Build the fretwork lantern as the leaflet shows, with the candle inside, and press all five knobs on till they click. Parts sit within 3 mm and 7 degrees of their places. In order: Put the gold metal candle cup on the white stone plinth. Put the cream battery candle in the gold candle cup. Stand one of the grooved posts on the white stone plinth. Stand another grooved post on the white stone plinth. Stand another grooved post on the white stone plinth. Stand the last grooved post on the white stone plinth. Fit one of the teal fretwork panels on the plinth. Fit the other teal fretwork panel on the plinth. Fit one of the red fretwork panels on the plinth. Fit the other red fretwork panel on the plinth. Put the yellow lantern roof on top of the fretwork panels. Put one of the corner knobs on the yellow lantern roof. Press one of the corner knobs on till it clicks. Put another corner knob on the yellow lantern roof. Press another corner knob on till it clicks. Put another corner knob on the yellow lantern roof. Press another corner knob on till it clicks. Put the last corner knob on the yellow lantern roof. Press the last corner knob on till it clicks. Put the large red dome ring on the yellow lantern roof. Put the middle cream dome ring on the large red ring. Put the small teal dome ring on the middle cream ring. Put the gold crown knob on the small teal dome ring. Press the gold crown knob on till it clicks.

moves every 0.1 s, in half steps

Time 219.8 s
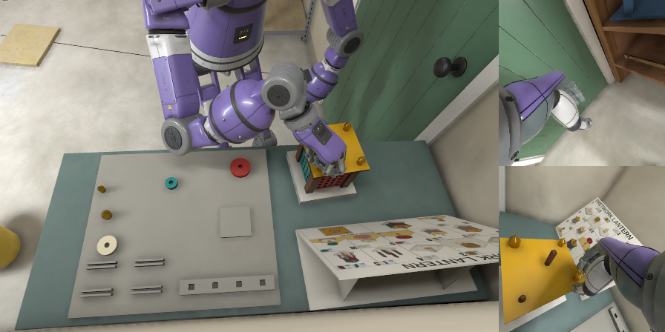C562 R544644327509599493580489441030t516522625i523567626m506568625r490541565e464648348 L578776431492600502403492524040t515481624i521426625m504426625r488425622e580658453

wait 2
Rt499501500
hold
Rt500503500i500495500m500496500
Rt500505500i500494500
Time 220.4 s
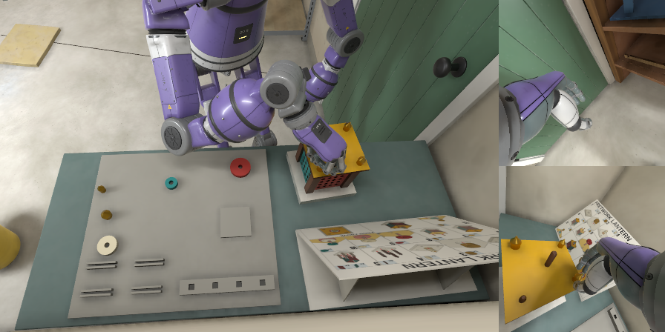C562 R544644327510599493580488442023t515527624i523564626m506565625r490541566e464648348 L579776431492600502403492524040t515481624i521426625m504426625r488425622e580658453

Ri500494500m500495500
Rt500504500i500494500m500495500
Rt500504500i500494500m500495500
Rt500504500i500494500m500495500
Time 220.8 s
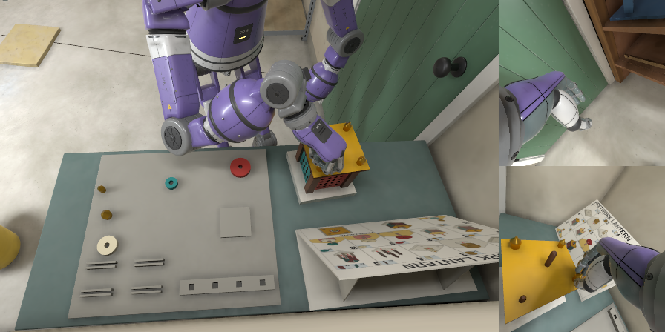C562 R544644327510599493580488442010t515533624i524557626m506559625r490541566e464648348 L579776431492600502403492524040t515481624i521426625m504426625r488425622e580658453

Rt500504500i500494499m500495500
Rt500502500i500497499m500495500
Rt500503499i500498499m500499499
Rt501508497i499497499m500497498r500500499
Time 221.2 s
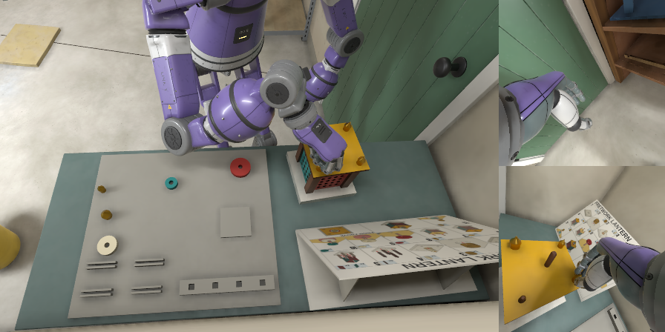C562 R544644327510599493580488442007t515533624i524554625m506557626r490541565e464648348 L579777431492600502403492524040t515481624i521426625m504426625r488425622e580658453

Rr500500497
R498504498498500500500i499496499m500495498
R498506498t500505499r500500497
R498510500r500501498
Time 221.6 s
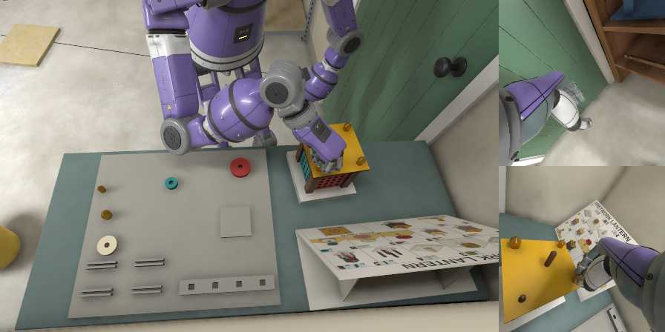C562 R544644327510599492580487442004t515536624i524553625m507557625r490541562e463648348 L579776431492600502403492524040t515481624i521426625m504426625r488425622e580658453

R500512500
R500516498
R500518498
R498520498
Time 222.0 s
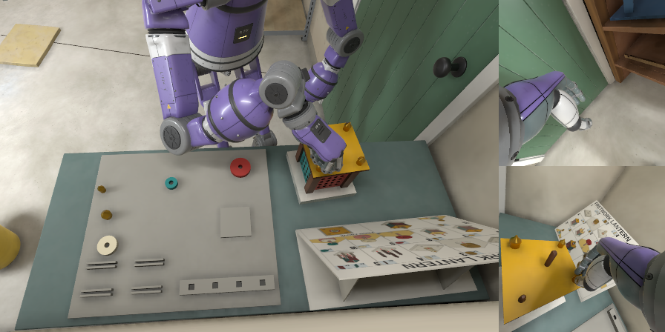C562 R544644327511599492580486442004t515536624i524553625m507557626r490542561e463649349 L578777431492600502403492524040t515481624i521426625m504426625r488425622e580658453

R500520498i500498499m499494497
hold
Rt500506499i499496499m499496499
R498520498
hold
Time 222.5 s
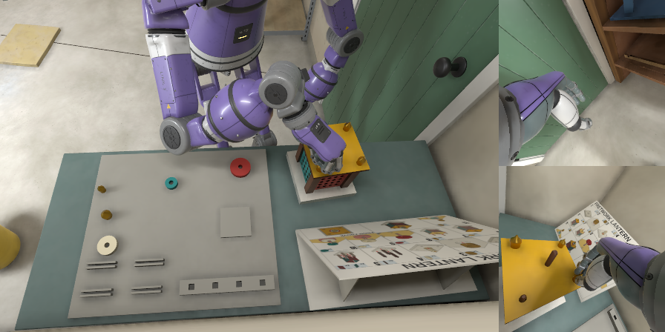C562 R544644327511599492580486442004t515537624i524553626m506558626r490542561e463649349 L578777431492600502403492524040t515481624i521426625m504426625r488425622e580658453

R498510498t500503499i499498499m500497499
R500486498t501500500i500499500m500499500
R487466496t500499500i500501500m500500499
R455456490500500502500t500497500i500502500m500502500
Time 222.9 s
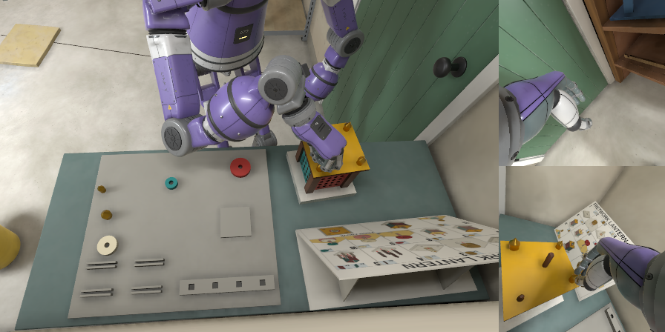C562 R542640327510599492580488442004t515536624i524553626m506557625r490542561e464647347 L579777431492600502403492524040t515481624i521426625m504426625r488425622e580658453

R422466487t500491501i500513501m500508500r500499502
R401488484502500502500t500488501i500516500m500511500r500499504
R395508486503500504500t500492501i500512500e392496501
R391518486t500496500e375490508
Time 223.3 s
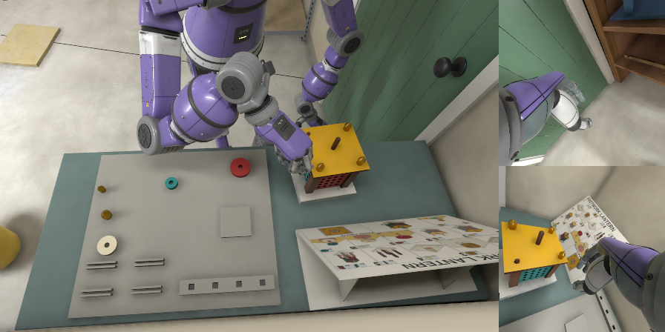C562 R522638324508599493581489442028t515525625i524568626m506568625r490541565e450646346 L579776431492600502403492524040t515481624i521426625m504426625r488425622e580658453

R392522488503500504500r500500501
R392526490
R395526492r500500501
R397528493501500504500
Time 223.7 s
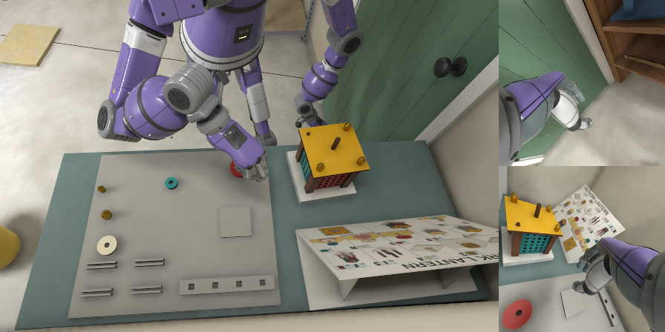C562 R499643322508600494581491442029t515525624i524569626m506569625r490541566e424645354 L579776431492600502403492524040t515481624i521426625m504426625r488425622e580658453

R397530493
R395530494503502504500e414490580
R393530496e431496587
R396530498503500504500e448500588
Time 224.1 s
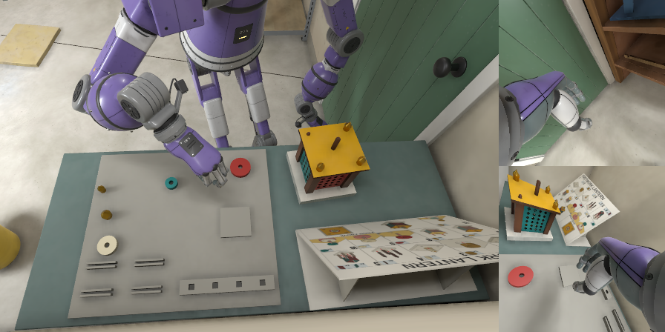C562 R477649321506600495580493441029t515525624i524569626m506569625r490541566e406643370 L578777431492600502403492524040t515481624i521426625m504426625r488425622e580658453

R394534498e458502590
R394532498503500504500e471504583
R396534500
R394534502503500504500
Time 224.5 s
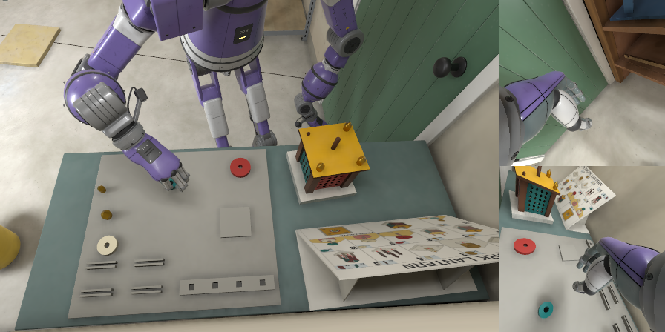C562 R456656321505600496581494441029t515525624i524569626m506569625r490541566e399644388 L579776431492600502403492524040t515481624i521426625m504426625r488425622e580658453

R395534504
R395534504503502506500
R397534506
R397534506
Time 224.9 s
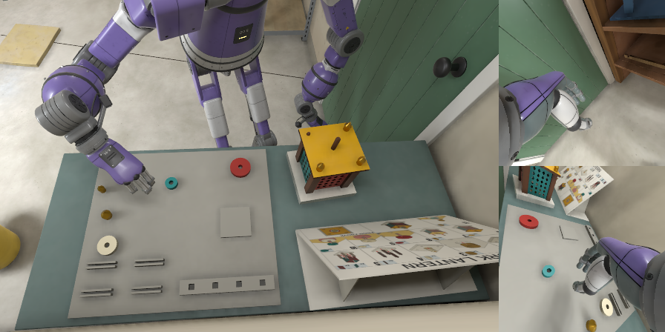C562 R433663322503600498581497441029t515525624i524569626m506569625r490541566e397644400 L579776431492600502403492524040t515481624i521426625m504426625r488425622e580658453

R398534508501500504500
R398534510
R398534512503500504500e495494517
R409530512503500504500e496494509
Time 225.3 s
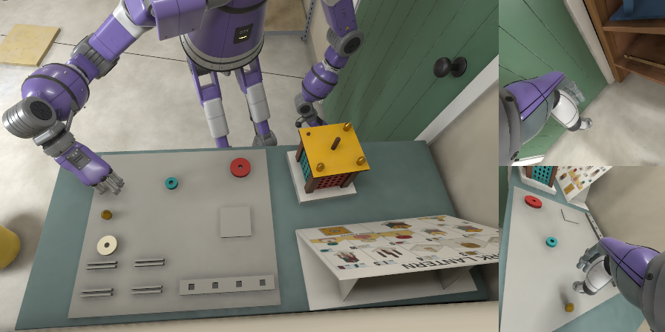C562 R412670324501600499581498441029t515525624i524569626m506569625r490541566e397642406 L578777431492600502403492524040t515481624i521426625m504426625r488425622e581658453

R420526509503500504500
R438520508
R458514506
R480506504
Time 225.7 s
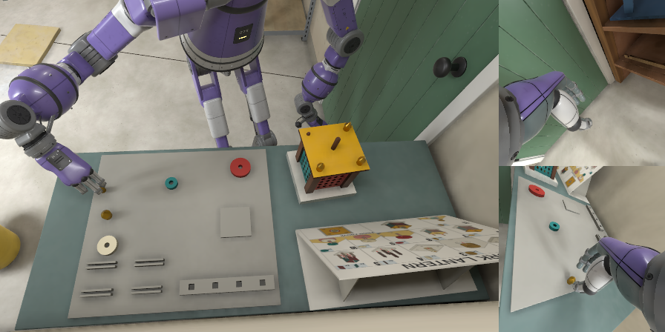C562 R401673326500600499581499441029t515525624i524569626m506569625r490541566e395641407 L579776431492600502403492524040t515481624i521426625m504426625r488425622e580658453

hold
hold
R506516499
R508532498
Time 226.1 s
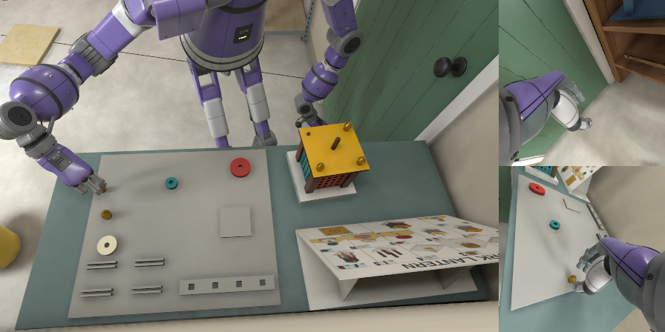C562 R401675326500600499581500441029t515525624i524569626m506569625r490541566e396641407 L579776431492600502403492524040t515481624i521426625m504426625r488425622e580658453

R506542499
R504540497
R502532498500500502500
R500524500
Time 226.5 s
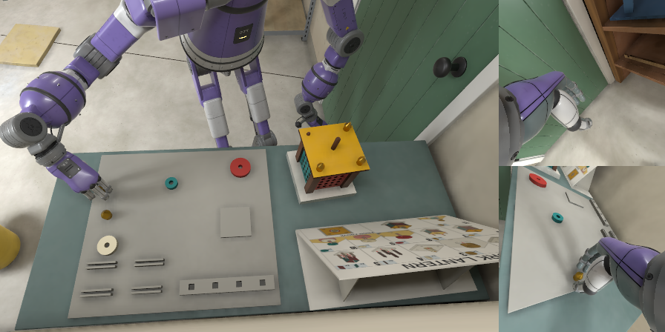C562 R402683326499600500581501441029t515525624i524569626m506569625r490541566e397643407 L578776431492600502403492524040t515481624i521426625m504426625r488425622e580658453

R500514502500500500500
hold
R500500500
hold
Rt500503500i500496500m500497500
Rt500505500i500494500m500495500
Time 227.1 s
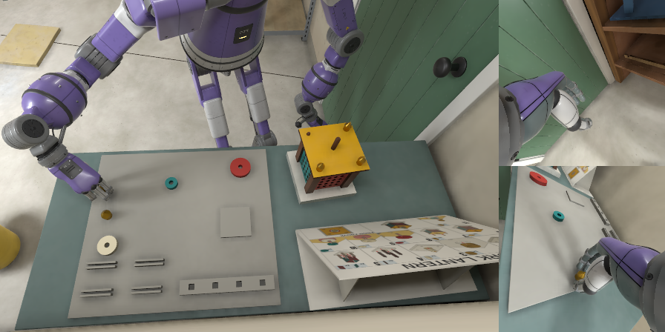C562 R402684326499600500581500441026t515526624i524567626m506567625r490541566e398644408 L579777431492600502403492524040t515481624i521426625m504426625r488425622e580658453

Rt500505500i500493500m500495500
Rt500504500i500493500m500495500
Rt500504500i500493500m500495500
Rt500504500i500493499m500495500
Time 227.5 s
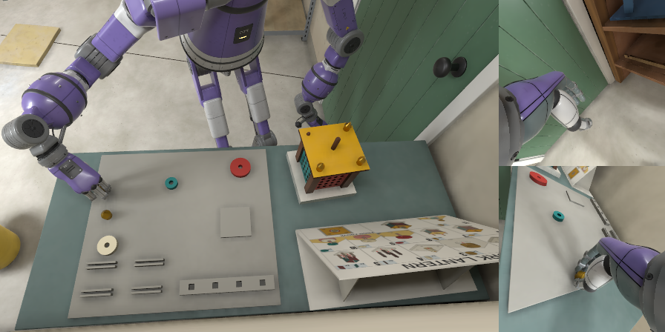C562 R402684326499600500581500441013t515532624i524558626m506561626r490541566e398644408 L579777431492600502403492524040t515481624i521426625m504426625r488425622e580658453

Rt500504500i500493499m500495500
Rt500505500i500493500m500495500
Rt500502499i499499499m500499499
Rt500506498i499498498m500498498r500500499
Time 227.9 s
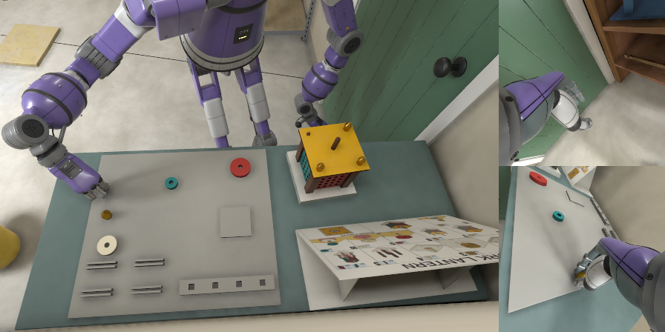C562 R402684326499600500581500441009t515532625i524554626m506558626r490541566e398644408 L579777431492600502403492524040t515481624i521426625m504426625r488425622e580658453

Rt501511496i498497497m500496497r500500497
Rt501513496i499495498m500495498
Rt501511497r500500497
R500494500m500494498r500500497
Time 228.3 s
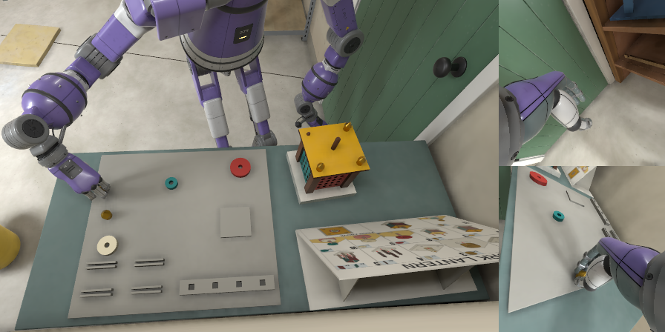C562 R402684326499600500581500441007t515535624i524554625m506558625r490541562e398644408 L579777431492600502403492524040t515481624i521426625m504426625r488425622e580658453

R500486500
R500474500r500500497
R500466500
R500474500i498495498r500501497
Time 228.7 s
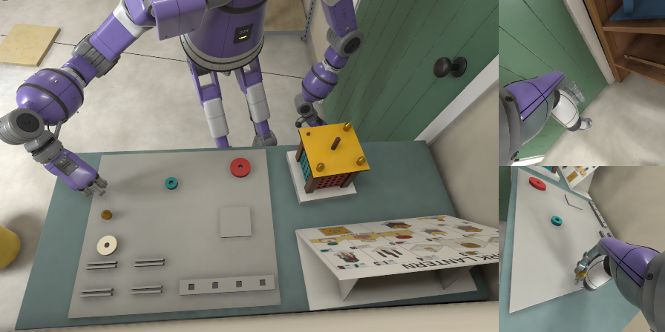C562 R402678326499600500581500441007t515535624i524554625m506558625r490541559e397642407 L579776431492600502403492524040t515481624i521426625m504426625r488425622e580658453

hold
hold
Rr500501498
R504500499
R524494499500498500500
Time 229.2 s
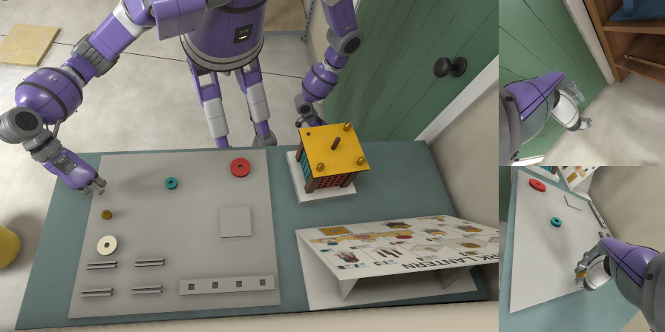C562 R402678326499600500581500441007t515535624i524554625m506558625r490542556e396642407 L579776431492600502403492524040t515481624i521426625m504426625r488425622e580658453

R551486500500494500500
R578482503500488500500
R595480504500484498500
R605478506500480498500
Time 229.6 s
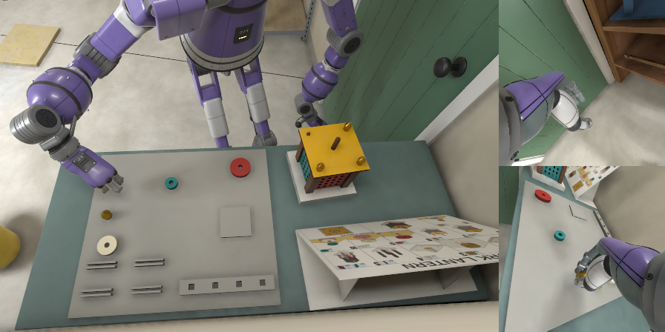C562 R417675326499600500585500447007t515535624i524554625m506558625r490542556e397643407 L579776431492600502403492524040t515481624i521426625m504426625r488425622e580658453

R605478508502480498500
R606478510502480498500e507510474
R608476512500480498500
R607476514500480498500
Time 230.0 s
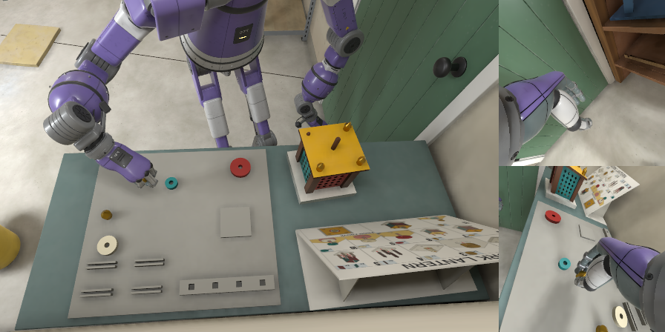C562 R439670328500600500592500460007t515535624i524554625m506558625r490542556e398645402 L578777431492600502403492524040t515481624i521426625m504426625r488425622e580658453

R605476514500480498500
R607474514500480498500
R607472516500480498500e512504437
R605472518500480498500e517504431
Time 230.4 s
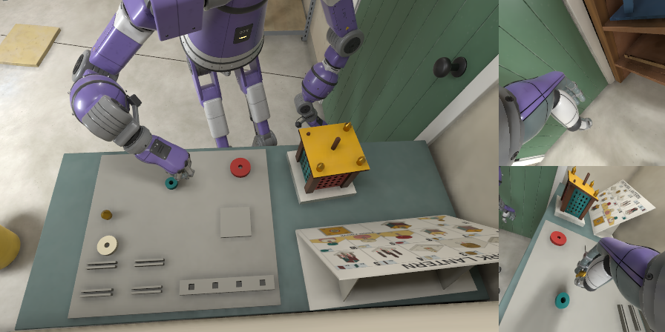C562 R461665331500600500596500474007t515535624i524554625m506558625r490542556e399645391 L579776431492600502403492524040t515481624i521426625m504426625r488425622e581658453

R603472519502480498500e524502424
R603470519502480498500e531502417
R604468521499480496500e544504414
R604468523499480496500e559508415
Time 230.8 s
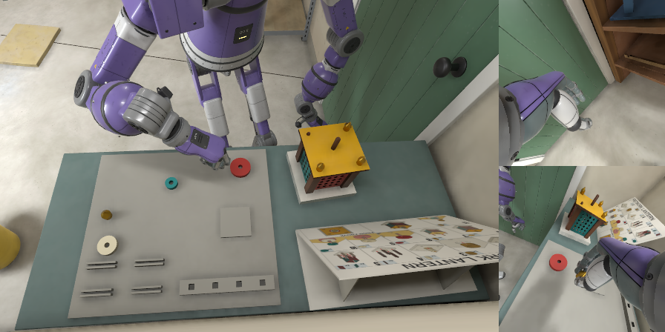C562 R482659336500600500599500488007t515535624i524554625m506558625r490542556e406645374 L578777431492600502403492524040t515481624i521426625m504426625r488425622e580658453

R604468523500480498500e575512416
R604468523502482498500e589514422
R605468525502482498500e600512430
R603468527500480498500e606508439
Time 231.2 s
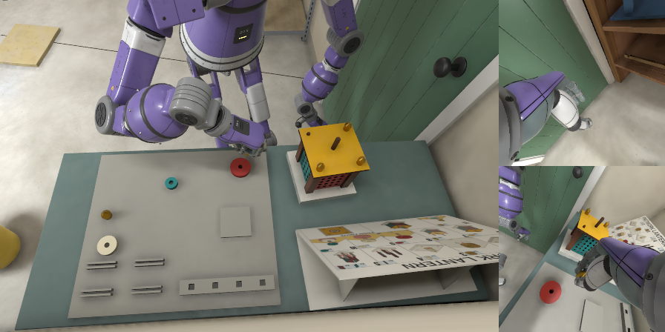C562 R504652341501600500600499501007t515535624i524554625m506558625r490542556e424648357 L579776431492600502403492524040t515481624i521426625m504426625r488425622e580658453

R601468527500480498500e610504446
R601468529500480498500e613498454
R600468532500480498500e611492462
R594472531500482498500e596484469
